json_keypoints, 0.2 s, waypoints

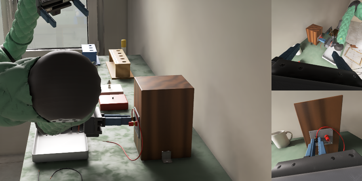R 707 -51 88, 100 0 -6, 0 -100 8, 11. L 565 236 336, 50 -74 -46, -86 -46 -21, 110. Base. Camera 548 -1154 537, 16 94 -31, 99 -16 0
{"right": {"points": [587.4, -51.0, 95.3, 707.2, -36.1, 86.9, 707.2, -66.9, 89.5]}, "left": {"points": [505.4, 324.0, 390.5, 509.3, 206.0, 322.2, 621.6, 265.6, 349.1]}, "base": [0.0, 0.0, 0.000]}

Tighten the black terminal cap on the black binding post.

{"right": {"points": [586.4, -51.0, 96.6, 706.5, -41.9, 94.0, 706.0, -60.1, 85.6]}, "left": {"points": [505.2, 323.9, 390.2, 509.1, 205.8, 322.0, 621.4, 265.5, 348.9]}, "base": [0.1, -0.1, 0.000]}
